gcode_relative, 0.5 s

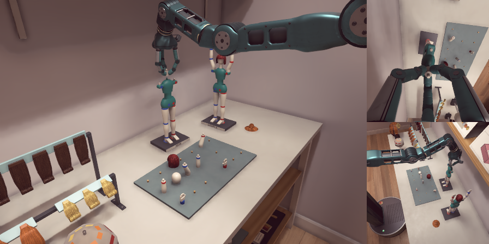R 731 -28 332, -1 0 -100, -92 39 1, 9, tips 0 -12 151, 11 7 151, -12 7 151. Base. Camera -10 674 596, 61 -66 -44, -74 -67 -2

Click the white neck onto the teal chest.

G91 G1 X-0.6 Y-0.9 Z-9.5 A0.4 B0.5 C0.0 S8.6
